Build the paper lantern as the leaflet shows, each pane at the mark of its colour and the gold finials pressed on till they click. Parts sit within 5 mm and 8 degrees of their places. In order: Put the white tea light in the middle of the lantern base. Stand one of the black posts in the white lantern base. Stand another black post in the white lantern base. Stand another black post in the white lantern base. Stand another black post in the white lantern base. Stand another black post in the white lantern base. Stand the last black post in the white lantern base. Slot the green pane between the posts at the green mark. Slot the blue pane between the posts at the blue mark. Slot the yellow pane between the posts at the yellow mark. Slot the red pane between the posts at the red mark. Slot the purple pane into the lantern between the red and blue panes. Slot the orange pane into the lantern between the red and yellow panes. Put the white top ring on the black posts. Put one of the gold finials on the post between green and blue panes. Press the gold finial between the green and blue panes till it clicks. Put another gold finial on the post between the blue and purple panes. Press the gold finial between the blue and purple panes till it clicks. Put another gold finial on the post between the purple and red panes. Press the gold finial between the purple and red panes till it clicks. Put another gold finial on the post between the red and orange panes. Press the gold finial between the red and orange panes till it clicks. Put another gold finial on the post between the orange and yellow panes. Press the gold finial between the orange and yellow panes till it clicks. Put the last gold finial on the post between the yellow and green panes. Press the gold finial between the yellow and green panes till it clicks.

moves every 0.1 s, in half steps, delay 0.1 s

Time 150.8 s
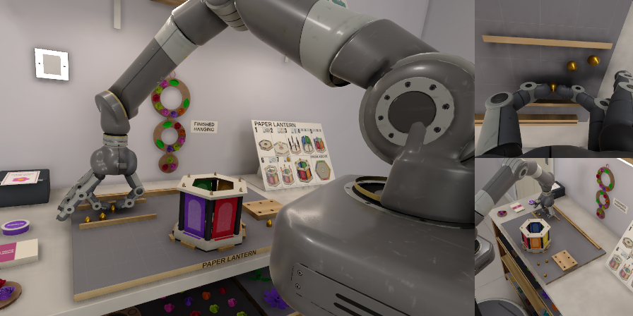C512 R422581425497600498415496448008t500482657i530615665m500514659r470612666e495453392

R500496500i500496502m500496498r500492505
R502486501500502500500i500494504r500493504
R506468499500504500500t500503499i500492505m500495498r500494504
R514450498500510500500
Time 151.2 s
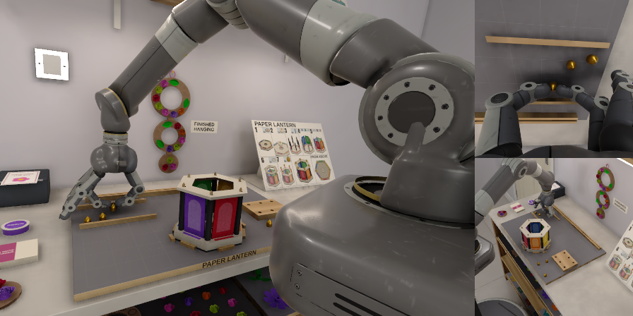C512 R422579425497600498414496449008t500482657i530609669m500513659r470603672e496452391

R534444495500526500500r500496502
R555446493498540499500t500504499i500496502
R563446492498550499500
R563448492500556500500t500504498i500496502r500497501
